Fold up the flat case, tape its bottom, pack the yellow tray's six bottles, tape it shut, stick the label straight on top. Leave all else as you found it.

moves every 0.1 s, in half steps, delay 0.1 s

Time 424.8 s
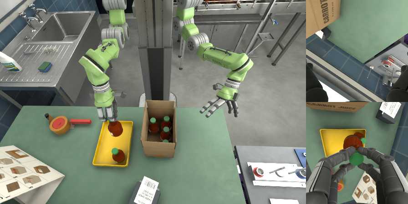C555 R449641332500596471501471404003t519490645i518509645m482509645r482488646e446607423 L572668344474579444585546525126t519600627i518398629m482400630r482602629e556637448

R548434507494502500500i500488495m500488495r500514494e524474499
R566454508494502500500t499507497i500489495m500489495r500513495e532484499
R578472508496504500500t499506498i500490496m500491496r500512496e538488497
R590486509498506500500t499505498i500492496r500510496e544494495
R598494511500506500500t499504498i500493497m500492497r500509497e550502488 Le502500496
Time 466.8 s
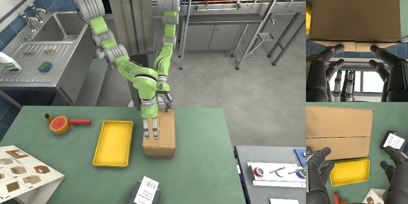C555 R483660330505597477501477403103t519441647i518560647m482557647r482442647e446625406 L502680362495560420600501494053t518535647i518466646m482465647r482535647e518662487

R377514486500498504500t500505500i500488500m500489500r500511500 L499514490541500497500
R371530485505500507500t500505500i500488500m500489500r500511500 L499516490543500497500i500492501
R368538489507502507500t500507500i500488500m500489500r500511500 L499518490543500497500
R368538493507502507500t500508500i500488500m500489500r500511500 L499518490543500497500t502504500
R369538503507502507500t500509500i500488500m500488500r500511500e449530506 L499520492543500497500i500492501
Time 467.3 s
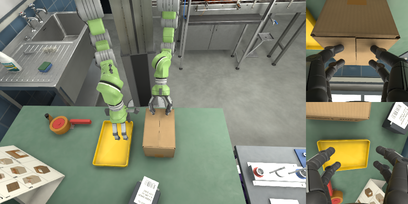C555 R451668327501598481502481402079t519450647i518544647m482542647r482457647e430631409 L501680359497583445600500495054t518535647i518465646m482465647r482535647e514659464

R370538511507500505500t500509500i500488500m500490500r500511500 L499520492538500498500
R371538521507500505500t500509500i500495500m500495500r500505500 L500518496530500500500
R374536528507502505500t500508500i500495500m500497500r500505500 L500518500520500498500
R375534536508502503500t500510500m500498500 Lt501504501i500492502
R378532544510500503500t500505499i500489498m500489498r500512498
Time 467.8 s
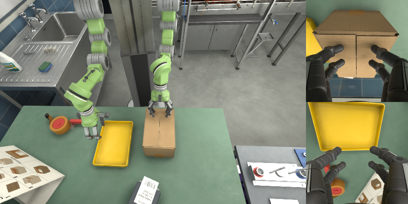C555 R416678333498599488502488401055t519463647i518533647m482533647r482467647e417638414 L501681358498594465600500494055t519536646i518465646m482465647r482535647e512654450

R381532553510500503500t500502500i500499500m500499500r500501500 Li500491502
R384534561508500501500t500503500i500498500m500498500r500502500 Lt500503501
R387534569508500501500t500502500i500504501m500504500r500495500e467526538
R395532574508500499500m500503500r500497500e471526541
R400530581508500499500e475522543 Li500490502
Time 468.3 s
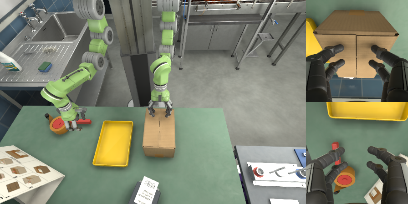C555 R385687350499600495502495400047t519468647i518531647m482531646r482469647e407644424 L501681358498594465600500494055t519536647i518465646m482465647r482535647e512655450

R405528586508500499500e479518542
R425524572506500499500e484516532 Le501498506
R448516552 Lt500503501
R475508527502500500500
Li500489502
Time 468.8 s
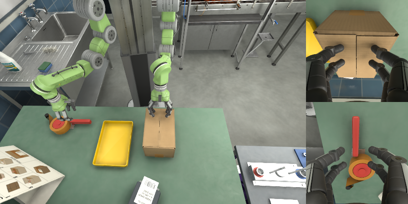C555 R367693366501600499503499400048t519468646i518532647m482532646r482468647e403648432 L501681358498594465600500494055t519536647i518465647m482465647r482535647e512654450

hold
R502498500
R502502500 Lt500503500
R502514500 Li500489501
R502530500500502500500
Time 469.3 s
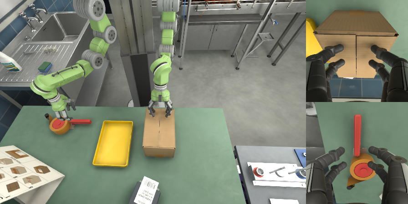C555 R367694366500600499502499400048t519468646i518532647m482532646r482468647e403648432 L501681358498594465600501494055t518536647i518465647m482465647r482535647e512654450

R502550500502504500500
R502562500
R500564500500502502500
R502556502498502502500
R502544502498502500500 Li500488502
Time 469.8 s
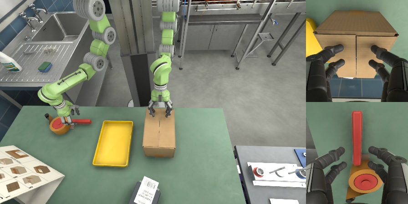C555 R367709366500600500500500400048t519468646i518532647m482532646r482468647e404654433 L501681358498594465600501495055t518536646i518465647m482465647r482535647e512654450

R502534502
R502526500
R500518500 Li500488501
hold
R500500500
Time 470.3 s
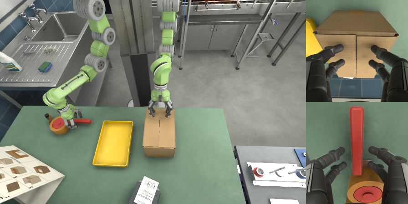C555 R367716366500600500499500400048t519468646i518532647m482532646r482468647e404656433 L501681358498594465600501494055t518536646i518464647m482465647r482535647e512654450

Lt500504501
R502500502t500505500i500495500m500495500r500505500 Li500488501
hold
Rt500505500i500495500r500505500
Rt500505500i500495500m500495500r500505500 Li500488501
Rt500505500i500495500m500495500r500505500
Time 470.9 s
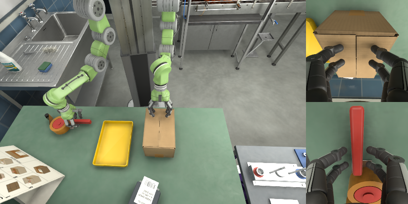C555 R367716366500600500499500400037t519474646i518526647m482527646r482473647e404656433 L501681358498594465600500495056t518536647i518464647m482465647r482535647e512654450

Rt500505500i500495500m500495500r500505500
Rt500505500i500495500m500495500r500505500
Rt500505500i500495500m500495500r500505500
Rt500505500i500495500m500495500r500505500
Rt500505500i500495500m500495500r500505500
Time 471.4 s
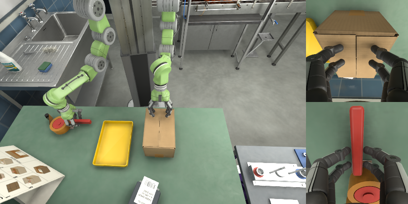C555 R367716366500600500499500400022t519482646i518519647m482520646r482481647e404656433 L501681358498594465600500495056t518536647i518464646m482465647r482535647e512654450

Rt500505500i500495500m500495500r500505500
Rt499500500i500500499m500499500r500505500
Rt500512495i500482492m500483493r500518493
Rt500524487i500465480m500466481r500534481 Lt500504500i500488501
Rt500533480i500454469m500455469r500544468
Ri500455470
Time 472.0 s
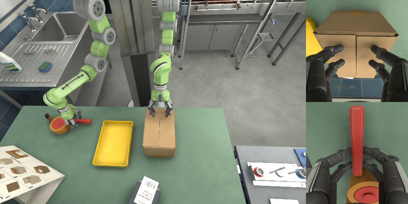C555 R367716366500600500499500400016t518485646i518517646m482516646r482485646e404656433 L501681358498594465600500495056t518536646i518464646m482465647r482535647e512654450

Rt500531482r500543470
Rt500530482
Rr500542471
R500500500 Lt501504501
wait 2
R502500500
hold
Li500488502
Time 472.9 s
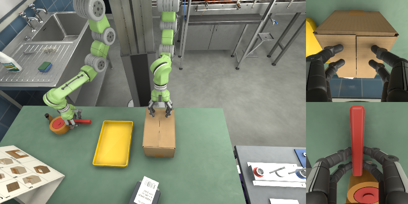C555 R367716366500600500499500400015t518486645i518517646m482516645r482485646e404656433 L501681358497594465600501494057t519536647i518464647m482465647r482535647e512654450

hold
hold
Lt500503501
R502502500
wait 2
R502492502
R502478502 Li500488501
R500450500
R500424498
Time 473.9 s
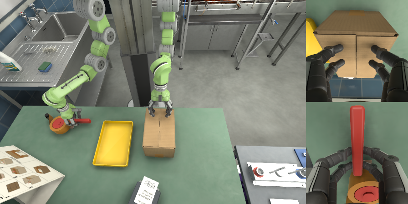C555 R367712366501600500499500400015t518486645i518517646m482516646r482485646e404654433 L501681358498594465600500494057t518536647i518464647m482465647r482535647e512654450

R504408496
R511402491498498500500
R531414475491492491500 Lt500502500
R553430456486486484500e498476486
R576448438482480478500e499486478
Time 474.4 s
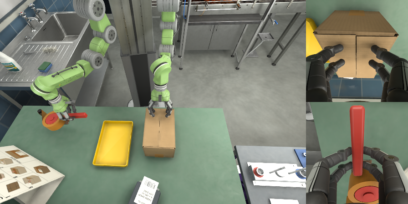C555 R374690361509599495505494400015t518486645i518517646m482516646r482485646e403646430 L501681358498594465600500494057t518536647i518464647m482465647r482535647e512654450

R591454426477476471500
R600460423475474469500
R602460423474474467500
R603456429476476465500
R604450436476476463500
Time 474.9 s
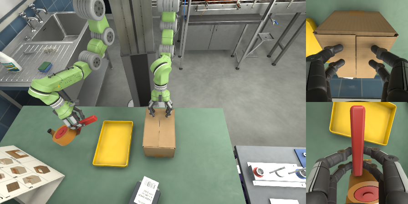C555 R400680341540589481521470407015t518486645i518517646m482516646r482485646e403642422 L501681358498594465600500494057t518536646i518463647m482465647r482535647e512654450

R609446444478478461500 Li500489501
R611444451481478459500
R610440456483478456500t500529483i500456471r500543470 Lt500502501
R611438461487480452500
R611434465492482449500
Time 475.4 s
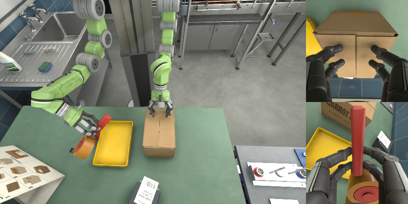C555 R434663327579559483521448418015t518486645i518517646m482516646r482485646e404638412 L501681358498594465600500495057t518536647i518463647m482465647r482535647e512654450

R611432467494482445500
R604434468503486442500
R598438469509488441500
R592450471515492443500
R588462472520496450500
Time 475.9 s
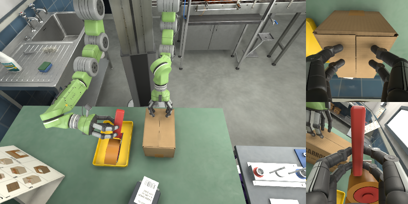C555 R459648320598517495505447415015t518486645i518517646m482516646r482485646e408634399 L501681358498594465600500495057t518536647i518463647m482465647r482535647e512654450

R587476478518498466500 Li500490502
R587488482512500481500
R588498486509500491500
R590502486506502497500 Li500490501
R590502486504502498500
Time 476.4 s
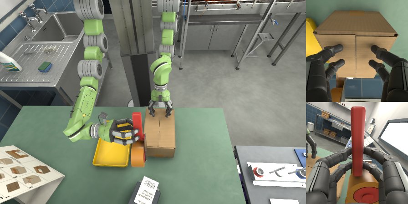C555 R482646315600500498498459409015t518486645i518517646m482516645r482485646e418632392 L501681358498594465600501495056t518536647i518463647m482465647r482535647e512654450

R586504488506502499500
R572502490 Li500491501
R551500494502502500500
R527498497
hold
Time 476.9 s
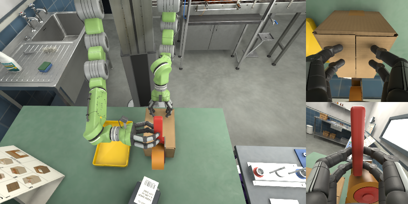C555 R499647312600500497497463407015t518486645i518517646m482516646r482485646e425629389 L501681358498594465600501495057t518535647i518463647m482465647r482535647e512654450

Li500492501
hold
Lt501503500
R500496500504500500500
R498494500510500499500
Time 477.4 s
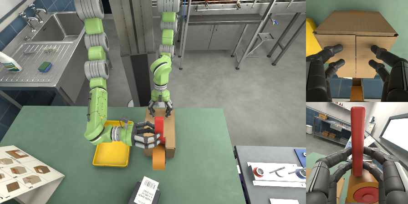C555 R498647312600500497497465407015t518486645i518517646m482516645r482485646e425629389 L501681358498594465600500494057t519536646i518463646m482465647r482535647e512654450

R496494500516500500500 L500516504t500502500i500492502
R496494500520500498500
R496496498522500499500
R496498498524502499500
R496500498526502499500e498498496 Lt500502501
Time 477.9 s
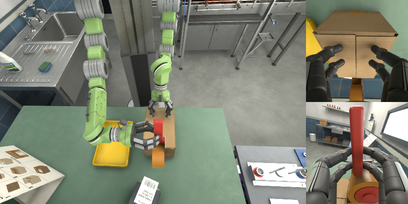C555 R498646311600500496496483402015t518485645i518516645m482517646r482486645e425627388 L501681358497594465600501494057t519536646i518463647m482465647r482535647e512654450

R496504500526500499500e498506496 Li500493502e500506502
R498502500526500499500i499458472m499455470r499540471
R498498502524500499500
R500482504516500500500t502531482i499458473m499453469r499538473
R501466506i499459473m499452469r499537474 Li500493501
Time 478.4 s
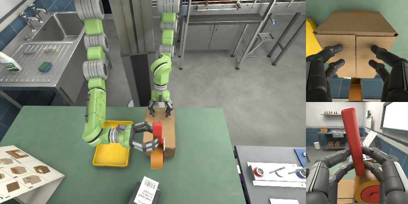C555 R497645309600500495495499400015t516484645i518515645m482521646r482489645e425628387 L501681358497594465600501494057t518536646i518463647m482465647r482535647e512654450

R501456506
R501456508 Li500494501
R503456512504498498500i499459473m499452469r499536474
R502458516498498500500i499459473m499452469r499536474
R502466520490500501500i499459473m499452469r499536475
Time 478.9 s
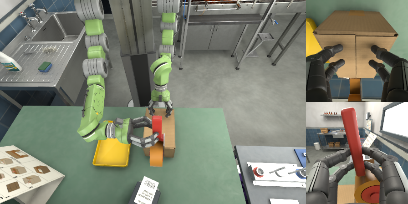C555 R497634311600500495495496400015t517484645i518515645m482520646r482489645e424627390 L501681358498594465600501494057t518536646i518463647m482465647r482535647e512654450

R503480525486500500500i499458473m499452469r499537474
R503494525484498500500i499458473m499452468r499538474
R501506524486498500500i499458473m499454469r499539473
R501510522490500499500i499457472m499456470r499542472
R502512520i498457472m499456470r499542472
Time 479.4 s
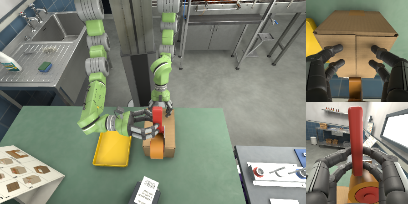C555 R497632317600499495495482402015t518485645i518516646m482516645r482485645e424632396 L501681358497594465600501494057t518536647i518464647m482465647r482535647e512654450

R500512514i498457472m499456470r499542472
Ri498458472m499456470r499541472 L500516504502500498500
Ri498458472m499456470r498541472 Li500494502
Ri498458472m499456470r498541472
Ri498458472m499456470r498541472 L500514504
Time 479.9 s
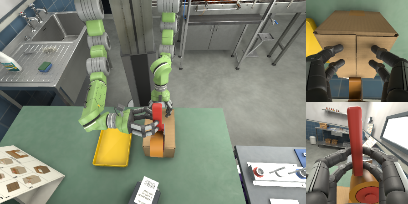C555 R497632318600499495495481402015t518485645i518516646m482517645r482486645e424633398 L501681358497594465600501495056t518537647i518464647m482465647r482535647e512654450

Ri498458472m498456470r498541472 L500500504
Ri498458472m498456470r498541472 L502482502i500494501
Ri498458472m498456470r498541472 L506462497504502504500t500499500
Ri498457472m498456470r498541472 L518452488508502515500i500502499
Ri498457472m498456470r498541472 L537472474517504528500i500505499
Ri498458472m498456470r498541472 L555496462523506541500i500505499
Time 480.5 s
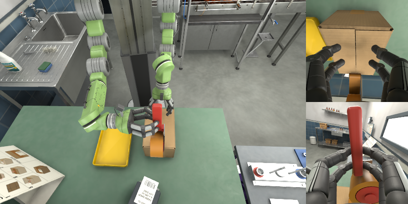C555 R497632318600499495495481402015t518485645i518516646m482517645r482486645e424633398 L503674357490595470599509493061t518537647i518460648m482465647r482535647e514648442

Ri498458472m498456470r498541472 L561508457527508547500
Ri498458472m498456470r498541472 L561510457526508549500
Ri498457472m498456470r498541472 L559512459527508547500
Ri498457472m498456469r498541472 L553516464525506543500
Ri498457472m498456469r498541472 L533534476516504532500
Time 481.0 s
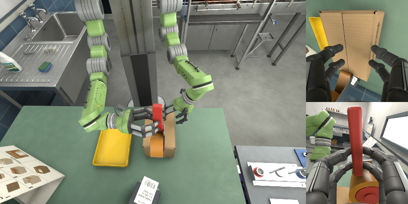C555 R497632318600499495495481402015t518485645i518516646m482517645r482486645e424633398 L518676345448586496586551494057t518537647i518464647m482465647r482535647e530633419

Ri498457472m498456469r498541472 L514552487508502517500
Ri498457472m498456470r498541473 L500562498503500506500
Ri498457472m498456470r498541473 L494558503
R501510512i498457472m498456470r498541473 L494540503
R501510522i498457472m498456470r498541473 L496522502
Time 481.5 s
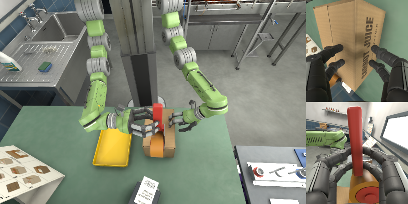C555 R497632318600499495495481402015t518485645i518516646m482517645r482486645e424633399 L521689343438578503578562497057t518537647i518464647m482464647r482536647e534636414

R502510534i498458472m498456470r498541473 L498512504
R503510543i498458472m498456470r498541473 Li500503500
R503510545i498458472m498456470r498541473 Li500504500m500504500
R503510547i498458472m498456470r498541473 Li500505500
R503508547i498458472m498456470r498541473 Li500506500m500505500
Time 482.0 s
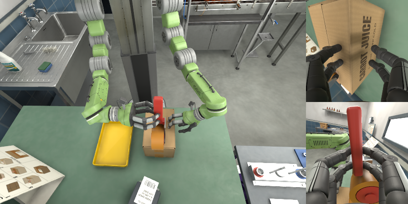C555 R498632328600499495495481402015t518485645i518516646m482517645r482486645e424639409 L521690343437578502578563496060t518537647i518461647m482461647r482536647e534637414

R502508549502498502500i498458472m498456470r498541473 Lm500506500
R504510555498498502500i498458472m498456470r498541473 Li500507500
R503512563492498501500i498458472m498456470r498541473 Lm500507500
R502514571490498501500i498458472m498455469r498541472 Li500508500
R503514575488498503500i498458472m498455469r498541472 Li500508500m500508500
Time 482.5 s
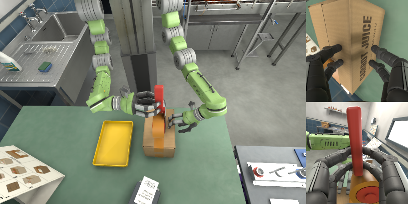C555 R499632343600499495495476403015t518485645i518515646m482517646r482486645e422645423 L521690343437578502578563496059t518537647i518461647m482462647r482536647e534637414

R503516575488498503500t501531483i498458472m498455469r498541473 L496510504i500509500
R504518573488498501500i498458472m498455469r498540473
R504518573488498501500i498458472m498455469r498540473 Lm500508499
R504520573488500503500i498458472m498455469r498540473 Li500509500
R503520575488500503500i498458472m498455469r498540473 Lm500509499
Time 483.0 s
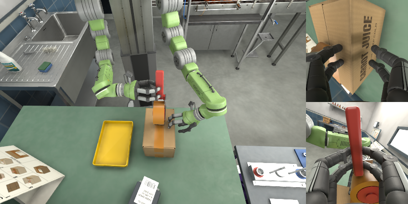C555 R500634362600499495495461408015t518484646i518515646m482517646r482486645e420650441 L521690343437578502577563496059t518537647i518462647m482462647r482536647e534637414

R503522577488498501500i498458472m498455469r498540473 Li500510500
R504528583484498502500i498458472m498455469r498540473 Li500510499
R503536591478498501500i498459473m498455469r498540474 Lm500509499
R503540593476498501500t502532482i498459473m498454469r498539474 Li500511499
R503542593475498503500i498459473m498454469r498539474 Lm500510499
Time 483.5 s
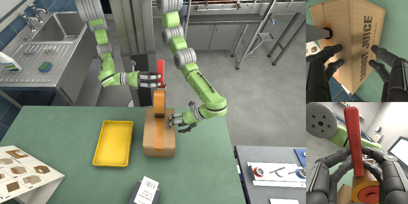C555 R500640384600499495495442418015t518484646i518515646m482518646r482487645e414653462 L521690343437577502577563496058t518537647i518462647m482463647r482536647e534636413

R503542591475498503500i498459473m498454469r498538475 Li500511499
R504538587476498501500i498459473m498454469r498538475
R504532583476498501500i498459473m498454469r498538475 Li500511499
R503528577478498501500i498459472m498454468r498539474 Lm500510499
R501536557476500501500i498458473m498454468r498539474 Li500512499
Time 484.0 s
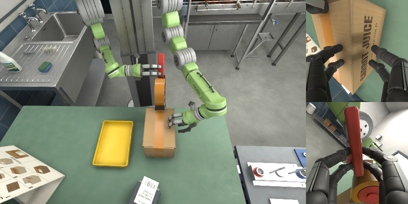C555 R501649409600500495497421439015t519485645i518516646m482515645r482484646e403651480 L521689343437578502577563496058t518537647i518463647m482463647r482536647e534636413

R502542530474500501500i498457472m498458470r498543471
R503542512470498500500t500531482i498457472m498458471r498544471
R502536502468498502500i498457472m498458471r498544471 Li500512499m500510499
R500528498466500502500i498457472m498458471r498544471
R500524496468500502500i498457472m498459471r498544471
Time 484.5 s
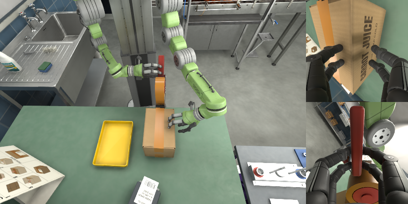C555 R502659414600500496498409459015t520485645i518516646m482513645r482482646e401654482 L521689343437578502577563496057t518537647i518463647m482464647r482536647e534636413

R499528494474500501500i498457472m498461473r498546470
R499534492482500500500i498457471m498463473r498548469 Li500512499m500510499
R501538492i498456472m498464474r498549469 Li500512499m500510499
R501536490t498529483i498456471m498464474r498549469
R500514484502502500500i498456471m498464474r498549468
